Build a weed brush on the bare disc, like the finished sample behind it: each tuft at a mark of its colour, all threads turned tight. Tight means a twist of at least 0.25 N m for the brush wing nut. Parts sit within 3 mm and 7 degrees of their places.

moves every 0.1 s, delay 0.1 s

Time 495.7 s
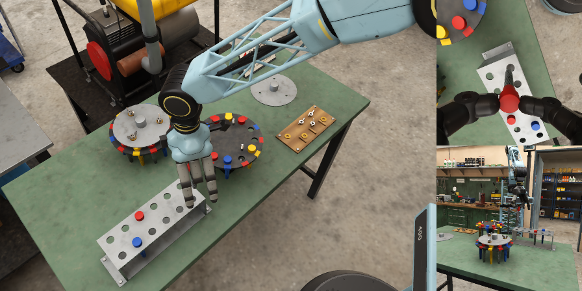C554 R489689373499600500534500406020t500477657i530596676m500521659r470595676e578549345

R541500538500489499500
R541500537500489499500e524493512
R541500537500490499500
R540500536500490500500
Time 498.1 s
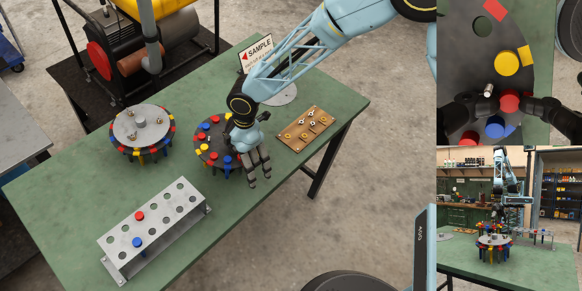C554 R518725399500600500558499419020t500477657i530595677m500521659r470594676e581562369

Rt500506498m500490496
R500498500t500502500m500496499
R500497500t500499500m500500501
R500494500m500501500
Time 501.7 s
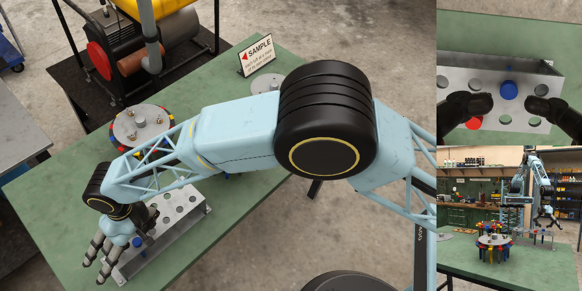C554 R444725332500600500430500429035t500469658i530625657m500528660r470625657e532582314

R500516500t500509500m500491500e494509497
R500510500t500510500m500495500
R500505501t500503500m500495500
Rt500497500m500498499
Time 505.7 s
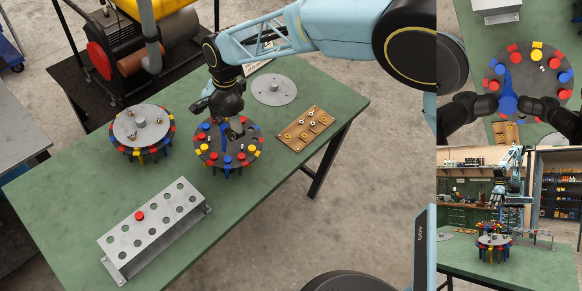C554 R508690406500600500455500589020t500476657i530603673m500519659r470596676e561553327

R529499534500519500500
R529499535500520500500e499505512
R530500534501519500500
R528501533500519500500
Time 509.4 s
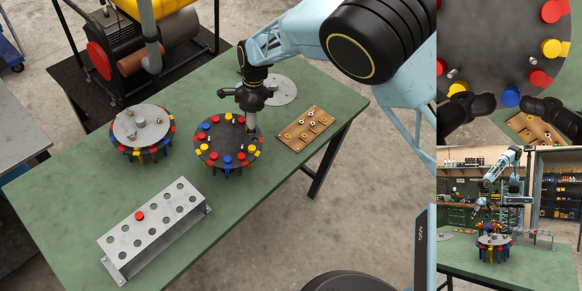C554 R521712424500600501499499600031t500471657i530607671m500525659r470603673e552567340

R458501461t500500501i500509493r500515489e484504472
R458501461i500512490m500500501r500513491e484505472
R459501460e485505473
R459501461i500512490r500506496e487506474
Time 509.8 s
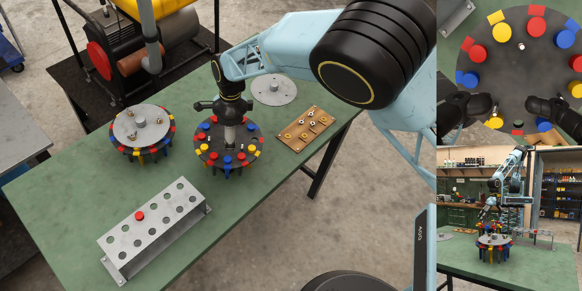C554 R502712406500600501499499600037t500469658i530617664m500529660r470622659e546568328

R459502461e487507474
R459502461i500505496e487508475
R459501460i500505496e487508475
R459501461r500501499e488509476
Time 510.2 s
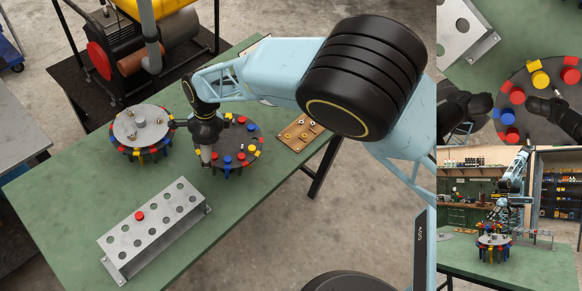C554 R487712392500600501499499600036t500469658i530622659m500529660r470624658e540571317

R459504461i500501498e487512477
R459506461i500501499e487514478
R459508461i500502498e486516479
R460510462i500505496r500502498e485518480
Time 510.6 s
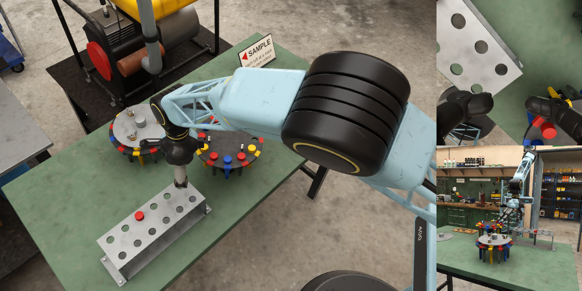C554 R471714376501600501499499600036t500469658i530622660m500529660r470623658e535577308

R460511463i500504496e485520481
R460512462i500502498e485522481
R460512463e486522482
R463511465e487522483
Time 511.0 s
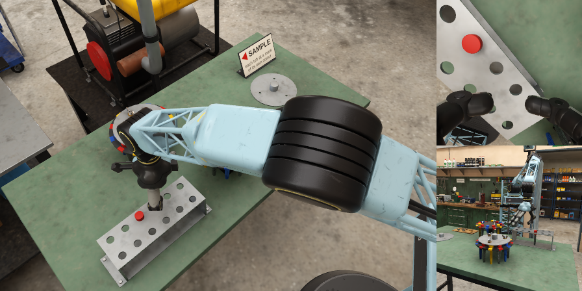C554 R454719361501600501499499600036t500469658i530625657m500529660r470623659e528586300

R472508473
R482505483
R491501492
hold
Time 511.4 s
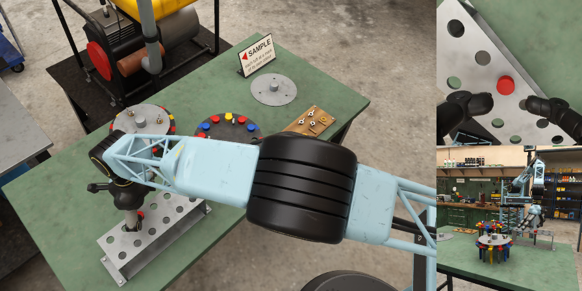C554 R443722351501600501499499600036t500469658i530625657m500529660r470623659e525591296

hold
hold
hold
hold
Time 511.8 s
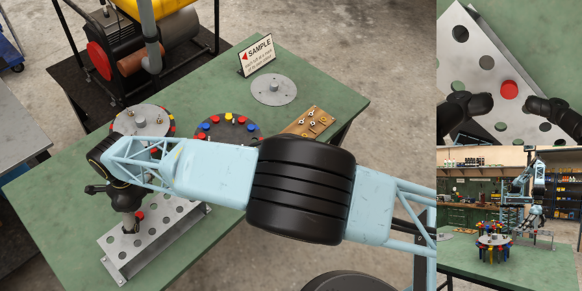C554 R443722351500600500499500600036t500469658i530625657m500529660r470623659e525591296

R500509500
R500517500t500502500m500498500r500502498
R500520500t500505500m500495500
R499515500t500509500m500491500
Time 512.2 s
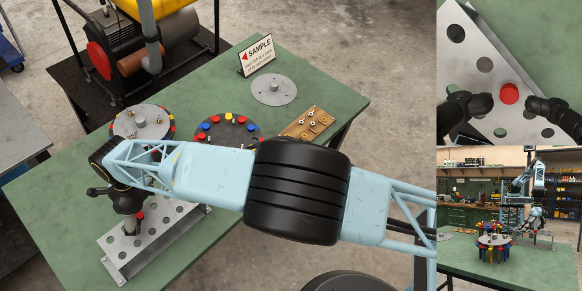C554 R443727351500600500499500600034t500471658i530625657m500527660r470622659e524594297

R500509500t500503500m500497500
R500505500t500501499i500498502m500497499r500502498
Rt500503497i500493506m500493496r500498501
R501500500t500507496m500487494r500494504
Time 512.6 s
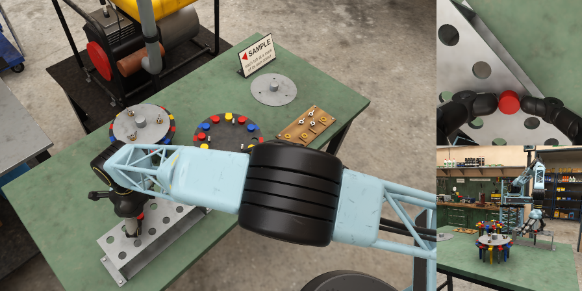C554 R443730351500600500499500600024t500475657i530623658m500522659r470621661e523596297

Ri500493506r500492506
Rt500508497i500492506m500489495r500494504
R500498500i500492506r500497502
R500495500t500508497i500492506
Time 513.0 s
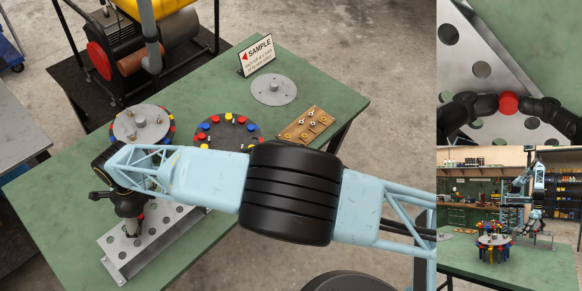C554 R443730351500600500499500600020t500476657i530612667m500520659r470606672e523596297

R500482500i500492505m500489495r500502499
R500467500500501500500i500493505
R501452500500505500500
R501444500500509500500i500496502m500488495
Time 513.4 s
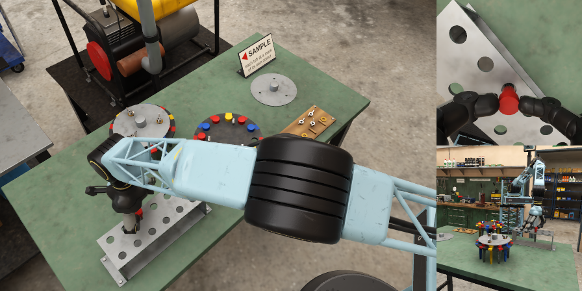C554 R443715351500600500503500600020t500477657i530606672m500520659r470608671e526589296

R501440501500512500500i500501499e515474491
R504441503499514500500e515476491
R514449511499516499500i500499500e516476495
R526459521500518499500
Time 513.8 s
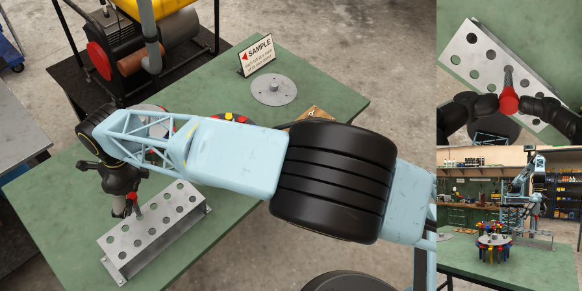C554 R445695352499600500521500598020t500477657i530606671m500520659r470608670e533578293

R538476530500518499500
R544491534500517500500i500495502
R547500537500515499500
R547500538500515499500i500495502
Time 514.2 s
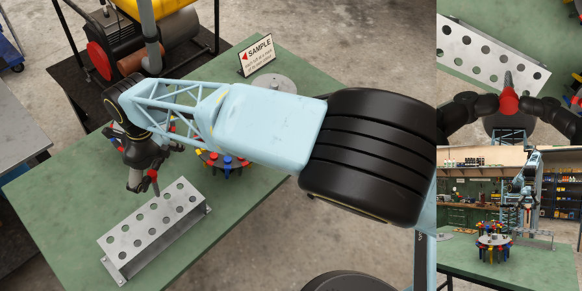C554 R464690367500600500545500589020t500477657i530599674m500520659r470608670e540569295

R548499538500515499500i500495502
R548499537500515500500e510489511
R548499537500515499500
R547500537500515499500
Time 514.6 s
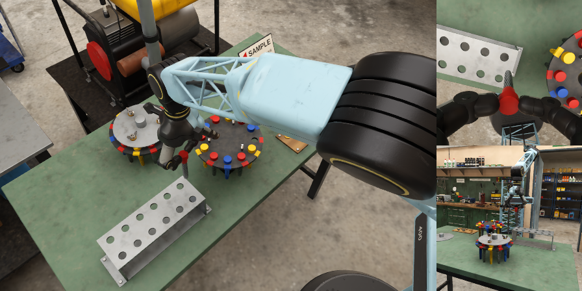C554 R481689380499600500562500579020t500477657i530595676m500520659r470608670e544564300

R547500537500515499500
R547500537500515500500
R547499537500516500500
R548499537500516499500
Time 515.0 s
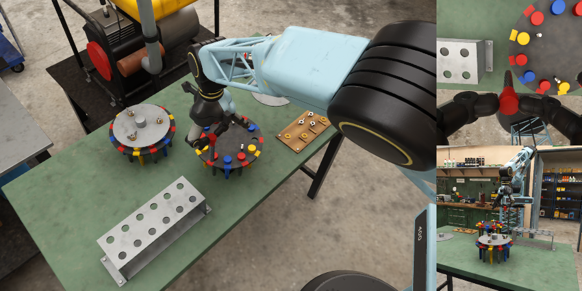C554 R500689395499600500577501564020t500477657i530595676m500520659r470608670e548561308

R547499537500515499500e503499517
R547499537500515499500
R546500536501515500500
R544500534501514500500
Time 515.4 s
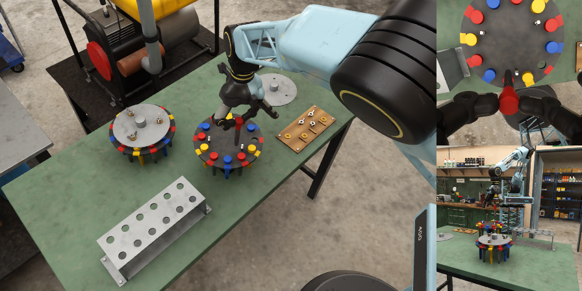C554 R522689412499600500590501543020t500477657i530595676m500520659r470608670e550560316

R534499527500511500500
R523499518500507499500
R511500508
hold
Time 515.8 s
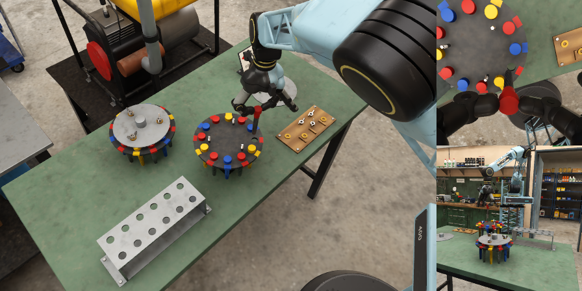C554 R530689418500600500593500535020t500477657i530595676m500520659r470608670e551560321

hold
hold
R500510500
R501522500
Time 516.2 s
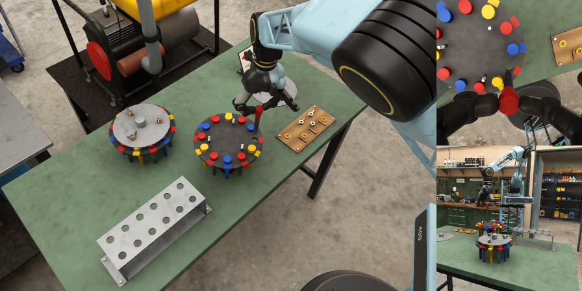C554 R530690418500600500593500536020t500477657i530595676m500520659r470608670e551561321

R501535500500501500500
R500542501
R499547500e483523514
R499547501e483525515
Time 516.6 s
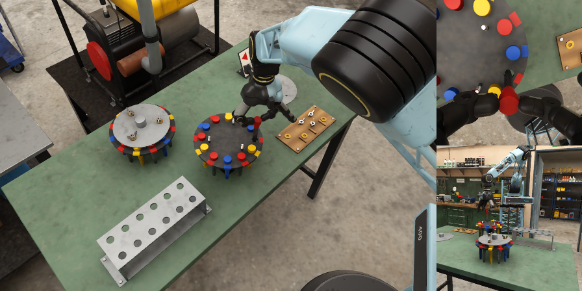C554 R530709418500600500594500535020t500477657i530595676m500520659r470608670e545568327

R499543500
R500536500
R500526500
R500517499
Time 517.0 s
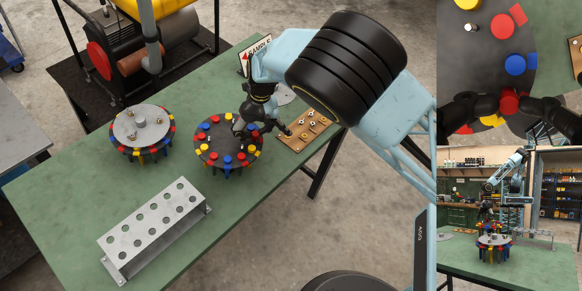C554 R530722419500600500594500535020t500477657i530595676m500520659r470608670e541576332

R500508500
hold
hold
hold
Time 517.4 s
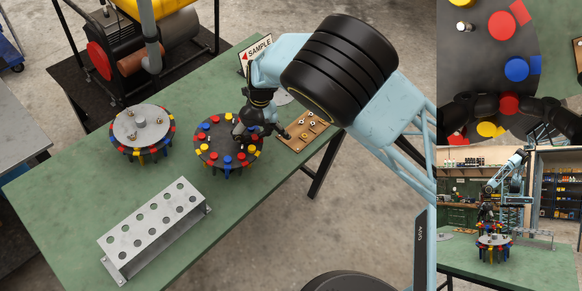C554 R530724419500600500594500535020t500477657i530595676m500520659r470608670e540577333

Rt500506498m500491496
R500498500t500502499m500497499
R500497500t500499500m500500501
R500494500m500501500
R500484500t500499500
R500473500t500499500m500500499
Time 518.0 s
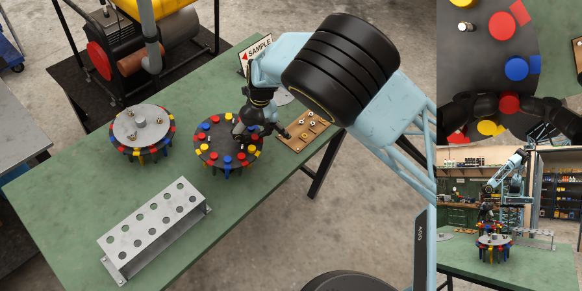C554 R530722419500600500594500535023t500475657i530595676m500522660r470608670e541576332

R500462499t500497500i500507497m500503500r500504497
R501458500t500494500i500516491m500507500r500507495
R500465500i500517491e509485487
R501477500i500516490r500512491e504492491
